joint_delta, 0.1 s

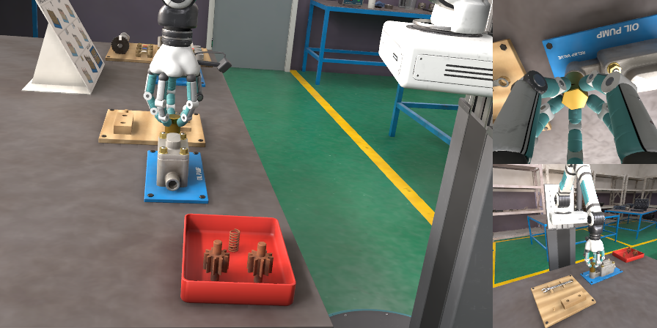R joints -6 41 105 0 34 -31, 580 58 100, 0 0 -100, 80 61 0, 29, tips 0 -22 147, 22 -8 147, 14 18 147, -13 18 147, -20 -6 148. Torso joints 715. Camera 346 1198 441, 6 -94 -35, -99 -10 9

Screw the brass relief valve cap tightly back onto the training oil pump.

R499500500498501757482t500529479i461513467m474465465r524466466l541512464
